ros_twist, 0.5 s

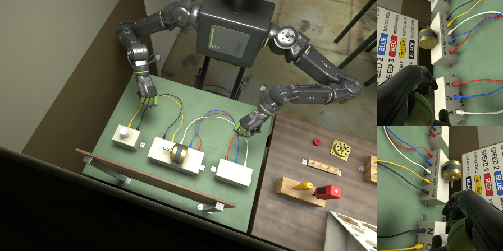R 426 -270 163, 44 -24 -87, 49 87 0, 25, tips 16 19 106, 17 74 108, 7 44 74, -10 40 66, -21 39 59. L 424 207 163, 43 26 -87, -51 86 0, 25, tips 17 -19 107, 16 -75 107, 7 -43 74, -10 -40 66, -22 -40 59. Base. Camera 806 48 1057, -36 -10 -93, -33 95 2

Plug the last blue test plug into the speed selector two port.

right_twist: {linear: {x: 0.000, y: 0.000, z: 0.000}, angular: {x: 0.00, y: 0.00, z: 0.00}}
right_gripper: {position: 0.025}
right_thumb: {thumb_x: 0.000, thumb_y: 0.000, thumb_z: 0.000}
right_index: {index_x: 0.000, index_y: 0.000, index_z: 0.000}
right_middle: {middle_x: 0.000, middle_y: 0.000, middle_z: 0.000}
right_ring: {ring_x: 0.000, ring_y: 0.000, ring_z: 0.000}
right_little: {little_x: 0.000, little_y: 0.000, little_z: 0.000}
left_twist: {linear: {x: -0.001, y: 0.001, z: -0.001}, angular: {x: 0.00, y: 0.00, z: 0.00}}
left_gripper: {position: 0.025}
left_thumb: {thumb_x: 0.000, thumb_y: 0.000, thumb_z: 0.000}
left_index: {index_x: 0.000, index_y: 0.000, index_z: 0.000}
left_middle: {middle_x: 0.000, middle_y: 0.000, middle_z: 0.000}
left_ring: {ring_x: 0.000, ring_y: 0.000, ring_z: 0.000}
left_little: {little_x: 0.000, little_y: 0.000, little_z: 0.000}
cmd_vel: {linear: {x: 0.000, y: 0.000}, angular: {z: 0.000}}
